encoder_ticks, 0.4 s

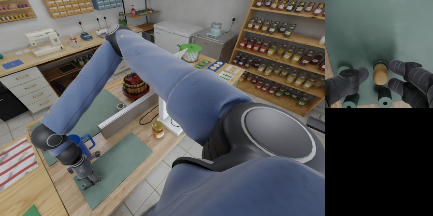R joints 92 17 -117 121 -66 -13 22, 533 6 58, 1 0 -100, -98 19 -1, 29, tips 0 -27 177, 15 24 178, -15 25 178. Torso joints 895. Base. Head -47 46. Camera 113 -63 801, 47 -51 -72, -73 -68 0
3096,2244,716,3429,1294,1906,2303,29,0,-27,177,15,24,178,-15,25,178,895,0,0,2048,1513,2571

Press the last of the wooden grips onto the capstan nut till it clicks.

3096,2244,716,3429,1294,1906,2303,13,0,-19,177,15,15,178,-15,17,178,895,0,0,2048,1514,2571
